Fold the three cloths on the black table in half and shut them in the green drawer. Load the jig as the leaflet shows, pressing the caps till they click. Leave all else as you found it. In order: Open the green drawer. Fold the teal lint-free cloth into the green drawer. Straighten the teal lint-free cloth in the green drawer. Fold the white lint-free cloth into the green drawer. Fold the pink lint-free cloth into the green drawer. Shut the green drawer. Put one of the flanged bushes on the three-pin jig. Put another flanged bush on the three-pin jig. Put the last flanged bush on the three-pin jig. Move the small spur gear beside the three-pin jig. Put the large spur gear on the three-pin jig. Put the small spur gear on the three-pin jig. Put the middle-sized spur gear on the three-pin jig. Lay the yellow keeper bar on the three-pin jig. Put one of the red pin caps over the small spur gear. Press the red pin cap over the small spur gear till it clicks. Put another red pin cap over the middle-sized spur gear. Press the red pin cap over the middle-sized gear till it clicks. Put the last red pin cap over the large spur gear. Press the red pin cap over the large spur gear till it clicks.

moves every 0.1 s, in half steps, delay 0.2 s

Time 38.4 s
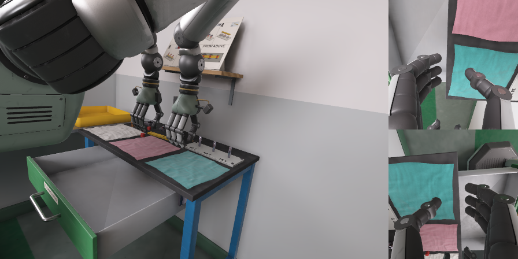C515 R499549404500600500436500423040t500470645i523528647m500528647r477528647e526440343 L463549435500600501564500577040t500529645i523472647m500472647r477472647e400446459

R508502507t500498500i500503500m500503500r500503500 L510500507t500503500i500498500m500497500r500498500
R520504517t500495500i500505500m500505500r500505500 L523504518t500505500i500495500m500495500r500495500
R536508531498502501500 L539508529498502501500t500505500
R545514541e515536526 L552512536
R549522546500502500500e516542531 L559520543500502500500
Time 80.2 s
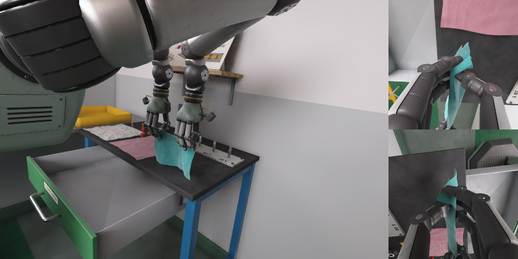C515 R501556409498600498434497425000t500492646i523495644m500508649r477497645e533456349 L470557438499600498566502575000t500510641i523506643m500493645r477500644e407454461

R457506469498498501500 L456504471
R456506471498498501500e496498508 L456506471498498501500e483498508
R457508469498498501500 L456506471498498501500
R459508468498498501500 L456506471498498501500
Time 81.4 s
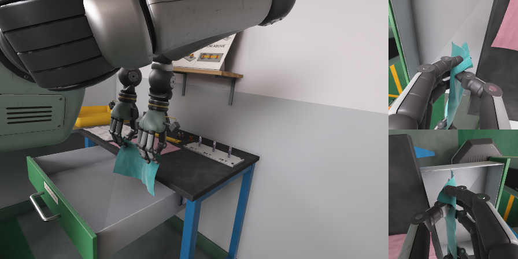C515 R475563391493599491437489423000t500492646i523495644m500508649r477497645e531459355 L443563419493599492563511577000t500510641i523506643m500493646r477499644e398458467

R463530470494500505500 L461530471494500505500
R464530472494500505500 L464530472494500505500
R467530472494500505500 L465532473494500505500
R468532471495500504500 L466532475494500505500
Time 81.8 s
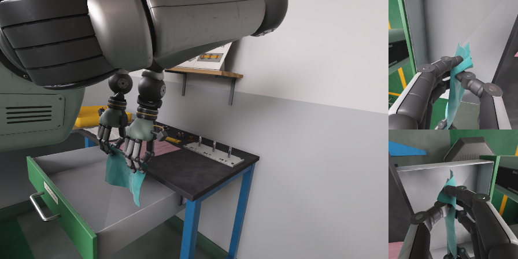C515 R466569385490599487437483424000t500492646i523495644m500508649r477497645e530464361 L435569412490599488563516576000t500510641i523506643m500493646r477499644e398462469

R468534471495500504500 L467534472
R469538468 L467538470498500504500
R470540467498500504500 L470540470498500504500
R472542469498500504500 L471542472497500502500e520538500
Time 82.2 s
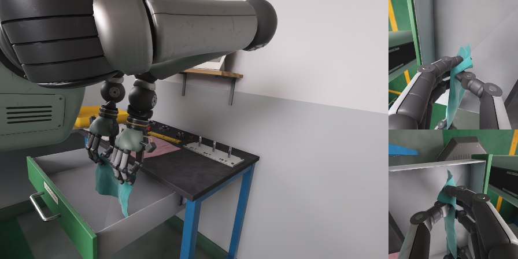C515 R459576380487598483438478425000t500492646i523495644m500508649r477497645e529471366 L428577407487598484562521576000t500510641i523506643m500493646r477499644e400469470

R479542476497500502500 L476542475497500502500
R486544481497500502500e494538515 L482544479497500502500
R493546490 L490548490
R503546500498502501500 L500546503498500501500
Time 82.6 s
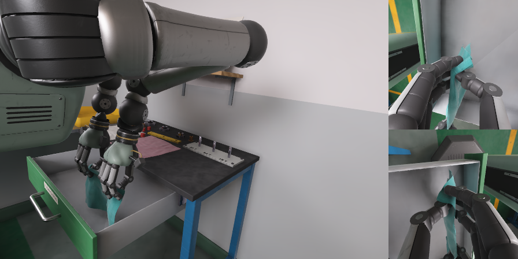C515 R454585374485597481439476425000t500492646i523495644m500508649r477497645e527480371 L422586401485597482561524575000t500510641i523506643m500493646r477499644e405477470

R510546510 L508546511
R516546518 L516546518
R520542523 L518544524
R521538524 L520538527
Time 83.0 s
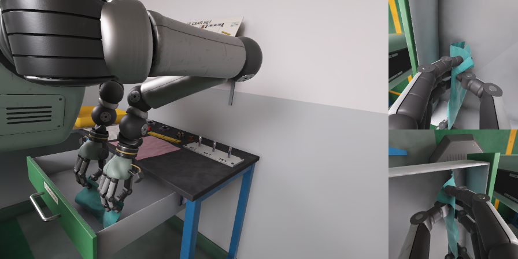C515 R454595374484597480438474426000t500492646i523495644m500508649r477497645e527487373 L422596401483597480561526575000t500510641i523506643m500493646r477499644e407486470

R523536528 L524536529
R526532528 L527534532
R527530530e498508501 L527530532e485534506
R527528532 L527528532
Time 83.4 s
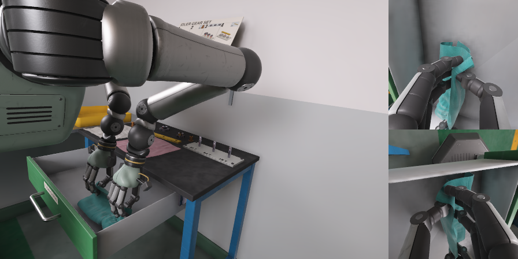C515 R459604380484597480438474426000t500492646i523495644m500508649r477497645e528493372 L427605407483597480561526575000t500510641i523506643m500493646r477499644e406492471

R524524532 L526524531
R522520526 L523520528
R519514518 L518514521
R512508513 L512508513
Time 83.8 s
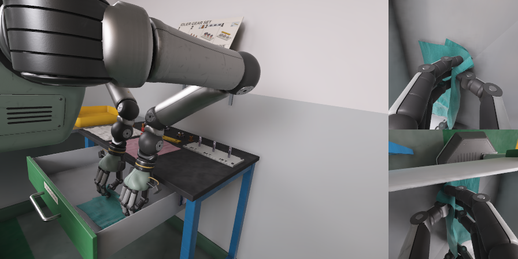C515 R465610387484597480438474426000t500492646i523495644m500508649r477496645e527495372 L433611414483597480561526575000t500510641i523506643m500493646r477500644e405497471

L505502506
hold
hold
hold
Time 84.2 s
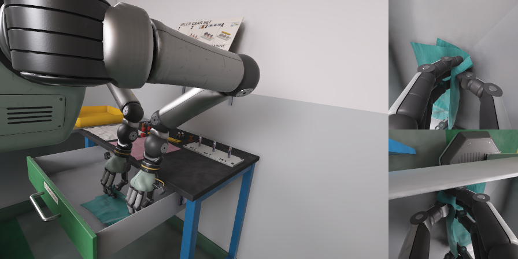C515 R468612391484597480438474426000t500492646i523495644m500508649r477497645e527496373 L436613418483597480561526575000t500510641i523506643m500493646r477500644e405498471

Rt500511494i500503501m500490495r500501499 L500500500t500500501i500496501m500502499r500499500
Rt500495498i500518504m500505498r500516502 Lt500511503i500482504m500489501r500485503
Rt500477499i500535503m500522498r500533502 Lt500523504i500470504m500481502r500474503
R500498500t500471500i500537502m500526498r500536501 Lt500526503i500468502m500474501r500469502
Rt500473500m500523499 Lm500480500
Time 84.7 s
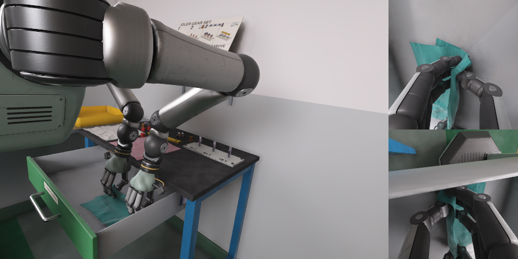C515 R468612391484597480438474426000t500492645i523496644m500509649r477498645e527496373 L436613418483597481561526575000t500511642i523505644m500493646r477499644e405498471

Rt500484500 Li500482499m500487499r500485499
hold
Rm500502500 Li500493500m500497500
Lr500499500
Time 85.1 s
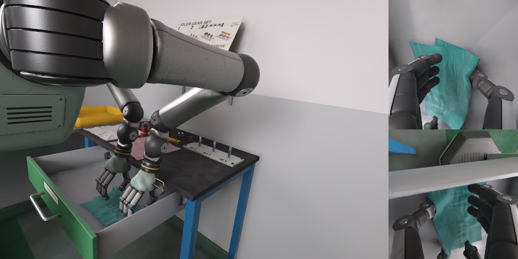C515 R468612391484597480438474426051t500465645i523534647m500534646r477534647e527495373 L436613418483597481561526575050t500535645i523471647m500467647r477467647e405498471

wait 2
L500498500
R500500500
L500498500
R500498500
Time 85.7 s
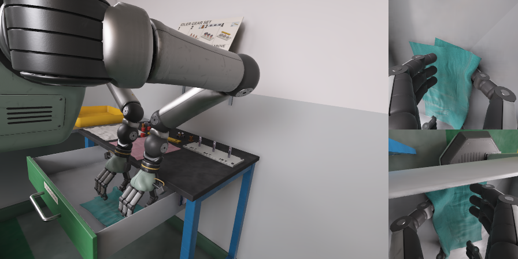C515 R468612391484597480438474426056t500463645i523536647m500536646r477536646e527495373 L436613418483597481561526575055t500537645i523465647m500464646r477464646e405498471

R502498499 L500498500
R503498500 L501500502
hold
R500500500
R500500500 L500498500
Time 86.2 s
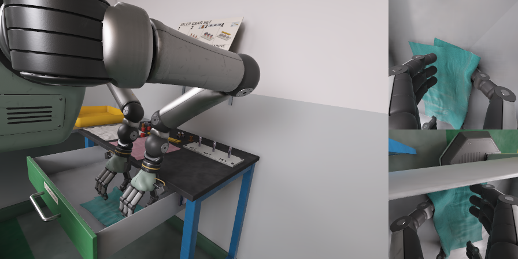C515 R468612391484597480438474426056t500463645i523536647m500536646r477536646e527495372 L436613418483597481561525575055t500537645i523465647m500464646r477464646e405498471

hold
R500498500 L502498499
R501498502
L500498500
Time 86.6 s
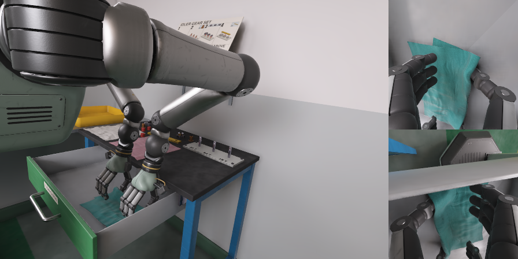C515 R468612391484597480438474426056t500463645i523536647m500536646r477536646e527495372 L436613419483597481561526575055t500537645i523465647m500464646r477464646e405498471

hold
R500498500 L501500502
hold
R500500500 L500498500
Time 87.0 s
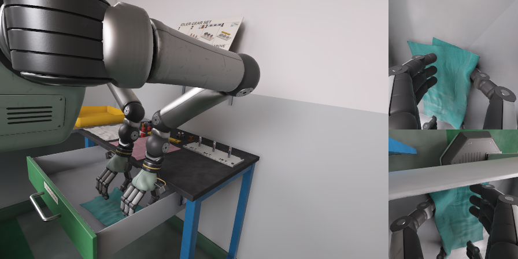C515 R469612392484597480438474426056t500463645i523536647m500536646r477536646e527495372 L436613419483597481561526575055t500537645i523465647m500464646r477464646e405498471

R500500500
hold
hold
hold
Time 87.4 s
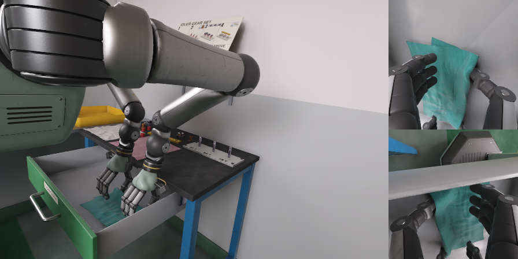C515 R469612392484597480438474426056t500463645i523536647m500536646r477536646e527495372 L437613419483597481561526575055t500537645i523465647m500464646r477464646e405498471

hold
hold
L502500499
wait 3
R499498498502500499500t500497500i500504500m500503500r500504500 L499498498500500497500t500503500i500496500m500497500r500497500
R499498498503500498500t500493500i500507500m500507500r500507500 L499498498502502496500t500507500i500493500m500493500r500493500
R500498500506500495500t500490500i500510500m500510500r500510500 L499498498505502496500t500510500i500490500m500490500r500490500
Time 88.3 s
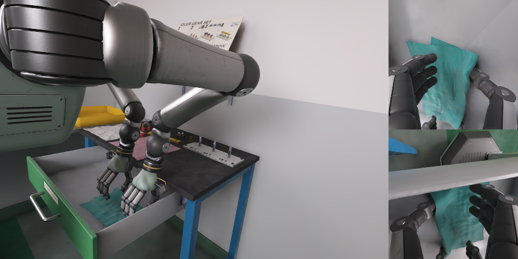C515 R469612392484597480438474426056t500463645i523536647m500536646r477536646e527495372 L437613419483597481561526575055t500537645i523465647m500464646r477464646e406498471

R500498500508500494500t500490500i500510500m500510500r500510500 L499498498508500494500t500510500i500490500m500490500r500490500
R500498500508500494500 L500498500508500494500
R499498498508500494500 L500498500507500492500
R499500498508500494500i500501500 L500500500508500491500
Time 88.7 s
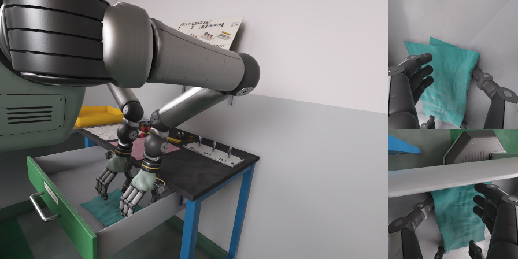C515 R469612392487598484438479425072t500455645i523544647m500544647r477544647e527495372 L437613419487598484562521575072t500545645i523456647m500456647r477456647e405497471

R499500498508500494500 L500500500508500494500
R500498500506500495500t500499500 L499498498506500495500
R502498499505500496500 L499498498505500496500
hold
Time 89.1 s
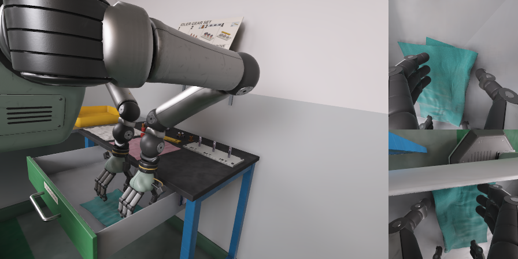C515 R469612393491599490437486424079t500451645i523548647m500548646r477548646e527495373 L437613420492599490563513576079t500549645i523452647m500453647r477452646e405497471

R499500498
hold
hold
R499490498 L499490498
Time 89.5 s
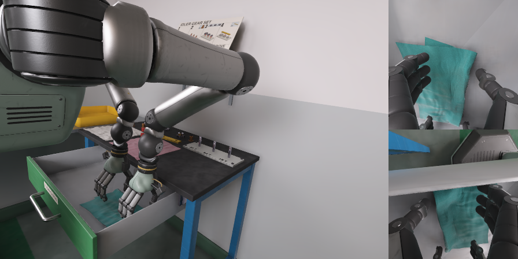C515 R469612393493599492437489423079t500451645i523548647m500548646r477548646e527494373 L437613420493599492563511577079t500549645i523452647m500453647r477452646e405497471

R498480497 L498480497
R496468495500500497500 L496466495
R496458495e498466501 L496458495e498466501
R496454495e499464498 L495454496
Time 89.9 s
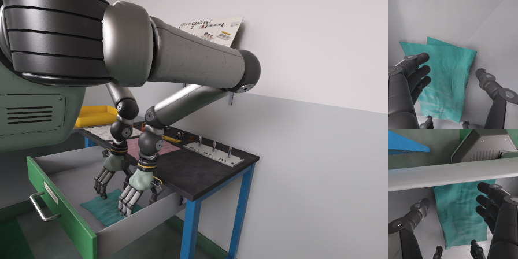C515 R469609392493599492437489424079t500451645i523548647m500548646r477548646e527493373 L437610419493599492563511577079t500549645i523452647m500453647r477452646e405496471

R495456494e504464495 L495454496
R495456494 L496452495
R496456495 L496452495
R495456494 L494454492
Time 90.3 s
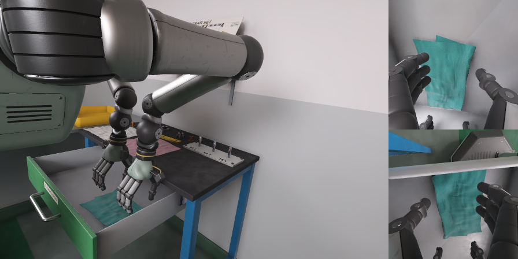C515 R468600392494599492437490423079t500451645i523548647m500548646r477548646e527486372 L436600419494599492564511577079t500549645i523452647m500452647r477452646e404488472

R495454494 L495452494
R496454491 L495454494
R495458494 L495456494
R496466495500498500500 L496464495
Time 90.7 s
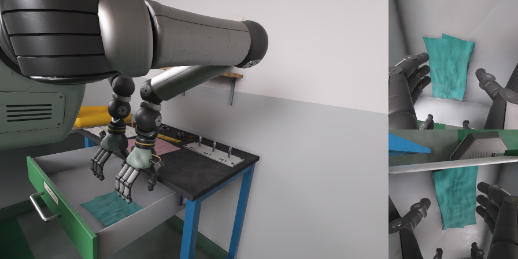C515 R468590391494599492437490423079t500451645i523548647m500548646r477548646e528479370 L436590418494599491564511576079t500549645i523452647m500452647r477452646e402481472

R496476495 L496476495
L498488497
R499496498
hold
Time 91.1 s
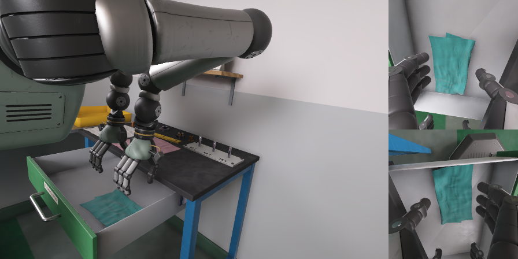C515 R467583390494599492437490423079t500451645i523548647m500548646r477548646e528473368 L435584417494599491564511576079t500549645i523452647m500452647r477452646e400476472

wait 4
R498498497
hold
hold
hold
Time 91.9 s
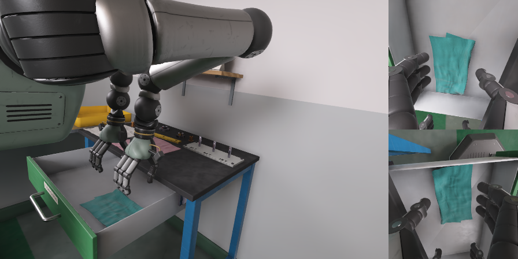C515 R467583389494599492437490423079t500451645i523548647m500548646r477548646e528473368 L435583417493599491564511576079t500549645i523452647m500452647r477452646e400475472

R498502497t500503500i500497500m500496500r500496500 L498502497502500499500t500496500i500503500m500504500r500504500
R496506495t500507500i500494500m500493500r500493500 L495506494t500493500i500507500m500507500r500507500
R494510492502500499500t500510500i500490500m500490500r500490500 L493510490t500489500i500510500m500510500r500510500
R492514489t500510500i500489500m500488500r500488500 L493514488502500499500t500490500i500512500m500511500r500511500
R490518487502500499500t500508500i500488500m500488500r500488500 L490516487t500491500i500512500m500512500r500512500
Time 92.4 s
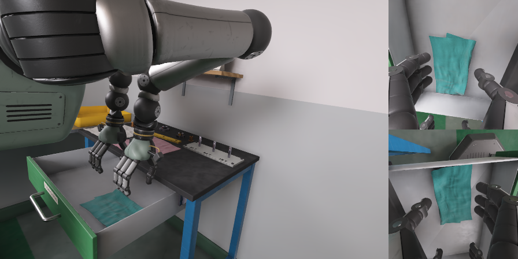C515 R466584389494599492437490423072t500454645i523544647m500543646r477544646e528474369 L434584416494599492564510576071t500545645i523456647m500457647r477456646e400476472

R490520487t500509500i500488500m500488500r500488500 L490518487502500499500t500491500i500512500m500512500r500512500
R492520486502502499500t500510500i500488500m500488500r500488500 L492520486503500498500t500490500i500512500m500512500r500512500
R493520488t500511500i500488500m500488500r500488500e492512509 L491520484t500488500i500512500m500512500r500512500
R492520486503500498500t500512500i500488500m500488500r500488500 L491520484502500499500t500488500i500512500m500512500r500512500e515514494
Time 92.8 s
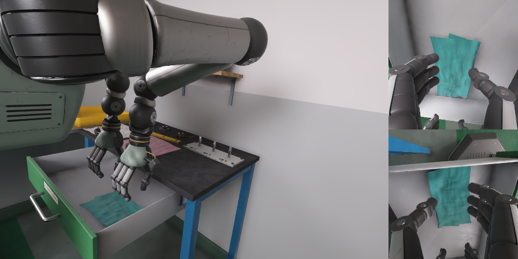C515 R465589387495600493437491423049t500464645i523531647m500530647r477530647e527477371 L433589414495600493564509577047t500535645i523469647m500470647r477470647e403479472

R490518487t500513500i500489500m500490500r500489500 L490520487502500499500t500487500i500511500m500510500r500511500
R492520489t500513500i500494500m500495500r500495500 L493520488503500498500t500494500i500506500m500505500r500505500
R492522489502500499500t500506500i500495500m500496500r500496500 L492522486t500494500i500504500m500504500r500504500
R492522489t500505500 L493522488502500499500t500497499m500502500
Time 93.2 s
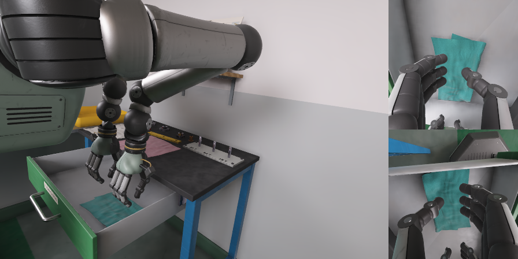C515 R463593384496600494437493423023t500477645i523518647m500517647r477517647e526480373 L431593411496600495564507577022t500522645i523483647m500483647r477483647e406483470

R492522489502500499500t500503498i500496499m500497499r500497499 L492522489t500493498i500504499m500504499r500504499
R493522490t500502500i500499500m500499500r500499500 L492520489502500499500t500497500i500501500m500501500r500501500
R493520490502500499500 L493520488503500498500t500495498i500502499m500502499r500502499
R493522490503500498500i500501500 L493522488t500500501i500499500m500499500r500499500
